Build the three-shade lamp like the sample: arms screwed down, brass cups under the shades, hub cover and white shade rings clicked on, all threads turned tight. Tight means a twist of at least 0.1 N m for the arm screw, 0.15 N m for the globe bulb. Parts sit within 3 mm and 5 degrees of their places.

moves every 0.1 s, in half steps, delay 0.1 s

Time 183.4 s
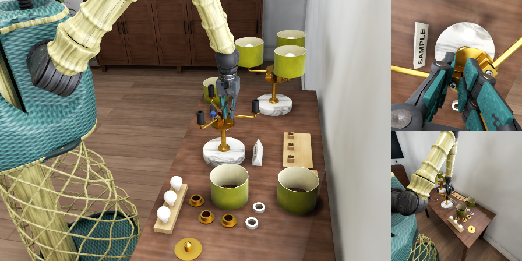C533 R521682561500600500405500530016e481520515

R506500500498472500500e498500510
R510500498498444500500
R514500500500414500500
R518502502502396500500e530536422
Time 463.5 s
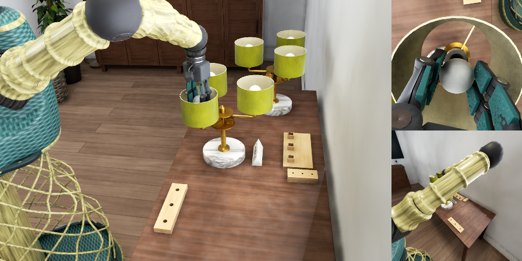C533 R493656543500600500421500562042e454549440

R498500502500542500500e498492504
R498500502500570500500
R498500502500592500500
R498500502500604500500e492466522
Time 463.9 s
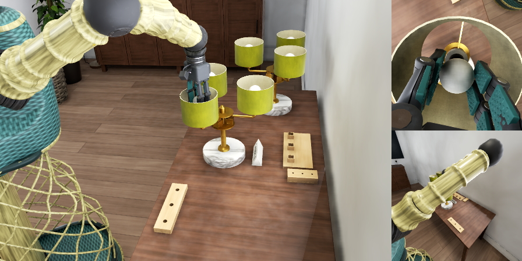C533 R493656543500600500451500587042e454547441

R498500502498606500500
R498500502498606500500
R498500502500608500500e486460532
R498500502500610500500
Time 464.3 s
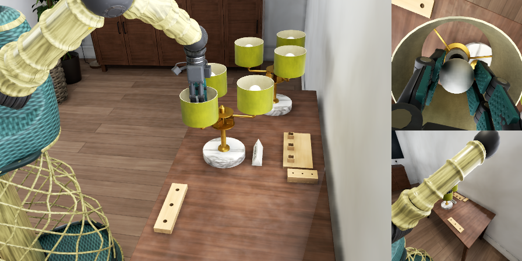C533 R493656543500600500527500596042e451539447

R498500502498612500500e484454544
R498500502498612500500
R498500502498610500500
R498500502498610500500
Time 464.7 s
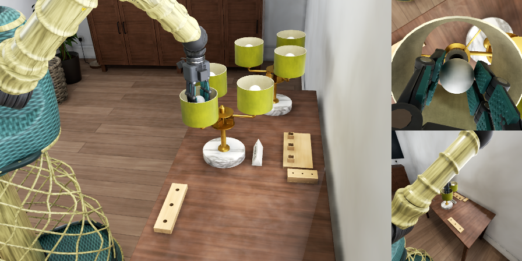C533 R493656543500600501590500544042e448529456

R498500502498610500500e478450564
R498500502500610500500
R498500502500610500500
R498500502498610502500
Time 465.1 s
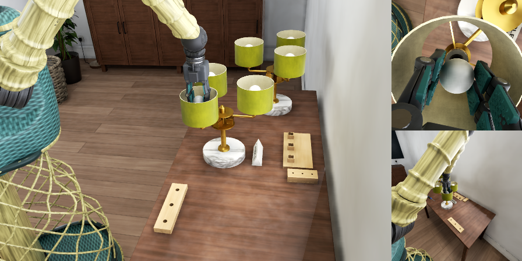C533 R493657543500600501593500464042e443518469

R498500502498610502500e472460584
R500500502498610500500
R500500502498610500500
R500500502498612498500e468472588
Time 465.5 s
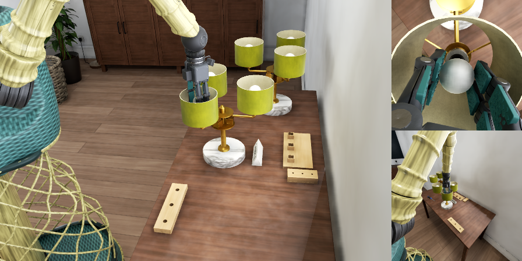C533 R493657543499600501537501407042e436509487

R500500502498610498500
R500500500498610500500
R500500500498610500500
R500500500498610498500
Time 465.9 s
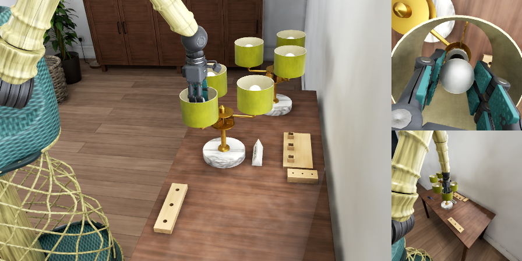C533 R493657544499600501456501410042e430504505

R500500500498610500500
R500500500498610500500e472500590
R500500500498610500500
R500500500498610500500
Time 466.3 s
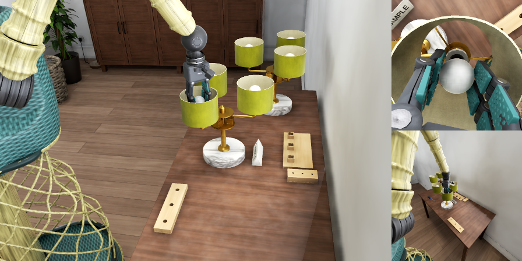C533 R493657544500600501404500472042e424503524

R500500500498608500500e470514590
R500500500498608500500
R500500498498608500500e472524588
R500500500498588500500
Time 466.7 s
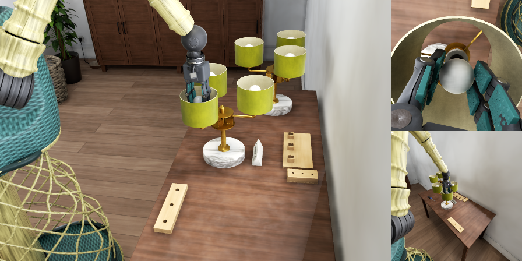C533 R493657544500600501414499551042e418506543

R500500500498562498500
R500500498498534498500
hold
hold
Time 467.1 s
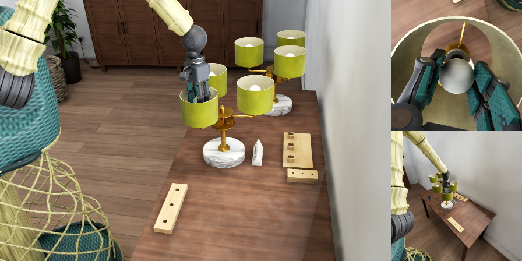C533 R492658544500600500441500581042e414509555

R500500498500498500509
hold
hold
hold
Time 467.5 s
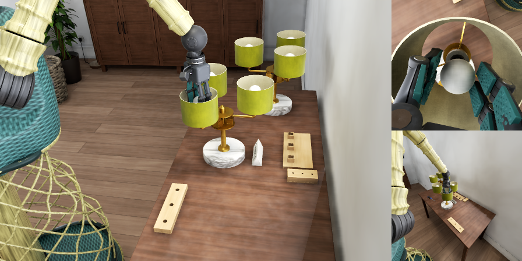C533 R493658544500600501441499580051e414509554

hold
R500500502498484500500
R500500502500464500500
R500500500500434500500
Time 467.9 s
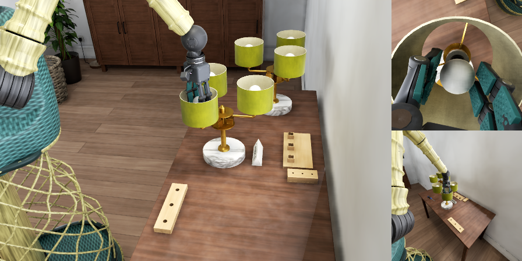C533 R493658544500600500434500575051e414509554

R500498498500406500500
R498498500500392502500e528476412
R500500502500390502500
R500500502500390500500
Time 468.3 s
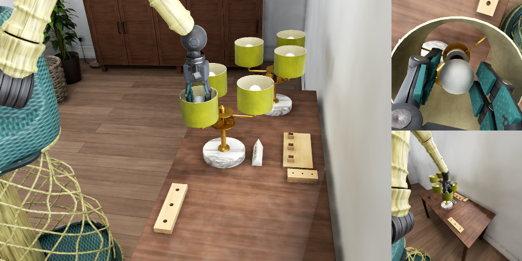C533 R493657544500600500401500515051e419505540

R500500502500392500500
R498498500500392502500e530496410
R500498500500390502500
R500500500502390502500
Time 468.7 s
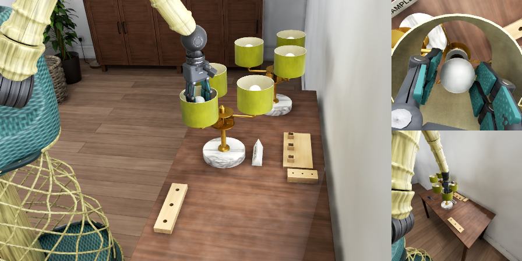C533 R493657544500600500422500438051e425503522

R500500500502390502500
R498500500500390500500
R498500500500392500500e530518414
R498500502500392500500
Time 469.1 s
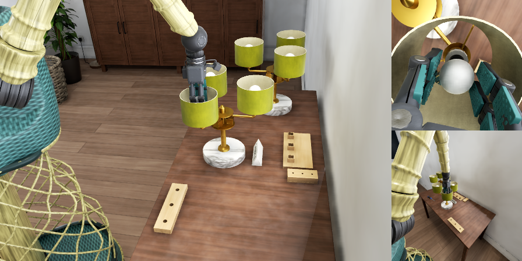C533 R493657544500600500494500400051e431505503

R500500500502390500500
R500500500500390502500
R500498500500392500500e532540412
R500500502500392500500
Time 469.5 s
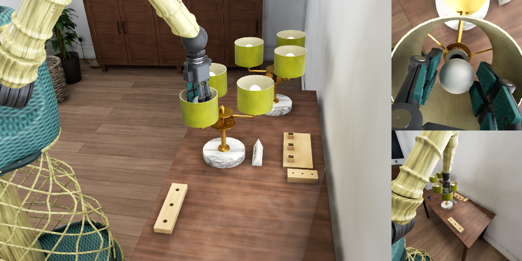C533 R493657543500600500569500427051e438511484

R498500500502390500500
R500500500502390500500
R500500500500390500500e528554428
R498500502500390500500
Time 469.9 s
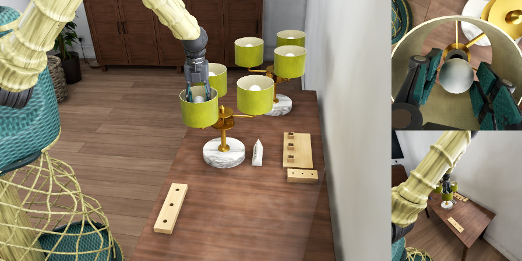C533 R493657543500600500600500501051e444520467

R498500502500390500500
R500500500500390500500e522554446
R500498502500390500500
R500500500500390500500
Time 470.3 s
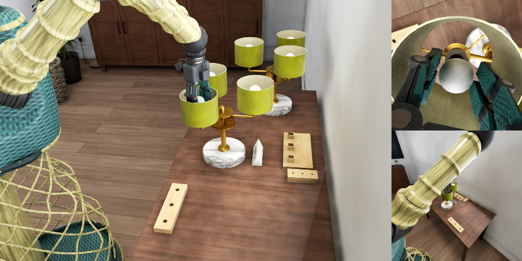C533 R493657543500600500567500574051e449532454

R500500500500390500500e516548460
R498500502500392502500
R498500502502394502500
R500500502502394500500e510540472
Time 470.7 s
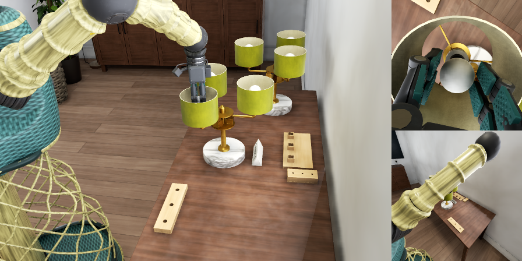C533 R493657543500600500492500600051e453542446

R498498500500396500500
R498500500500410500500
R500500502500434500489e506522486
R500500502500462500500
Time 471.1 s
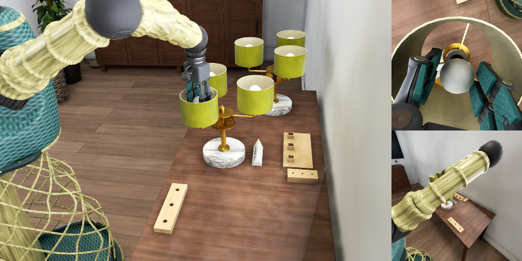C533 R493657543500600500429500570051e454549441

R498500500500484500500
hold
hold
R500500500500514500497
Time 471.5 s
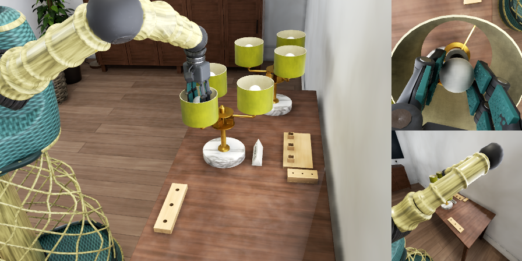C533 R493657543500600500421500561042e455551440

R500500500500532500500
R498500500500558500500
R498500500500586500500e494476514
R498500500500600500500
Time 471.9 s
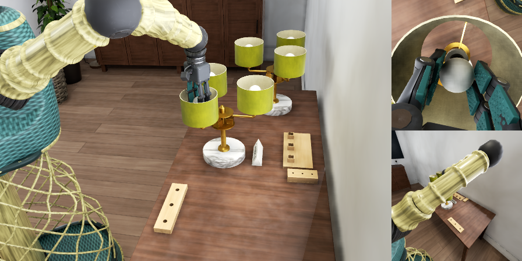C533 R493657543500600500444500583042e454548441

R498500500500604500500e490466524
R498500502500608500500
R498500502498610500500e488460532
R498500502498610500500
